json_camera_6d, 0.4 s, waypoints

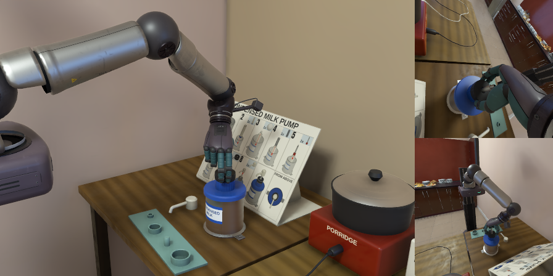R 48 97 1185, 1 95 32, -7 32 -94, 48, tips 14 13 124, 24 77 125, 6 76 125, -9 41 57, -21 40 52. Base. Camera 644, 0 -95 -33
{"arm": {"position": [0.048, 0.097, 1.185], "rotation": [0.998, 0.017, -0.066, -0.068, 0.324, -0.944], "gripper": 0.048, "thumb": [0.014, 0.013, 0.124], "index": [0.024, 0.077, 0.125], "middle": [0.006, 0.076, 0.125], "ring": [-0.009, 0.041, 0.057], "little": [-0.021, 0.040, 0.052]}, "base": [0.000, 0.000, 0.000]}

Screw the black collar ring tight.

{"arm": {"position": [0.049, 0.097, 1.185], "rotation": [0.626, 0.255, -0.737, -0.780, 0.205, -0.592], "gripper": 0.034, "thumb": [0.015, 0.019, 0.124], "index": [0.024, 0.074, 0.125], "middle": [0.006, 0.073, 0.125], "ring": [-0.010, 0.041, 0.057], "little": [-0.021, 0.040, 0.053]}, "base": [-0.001, 0.000, 0.000]}
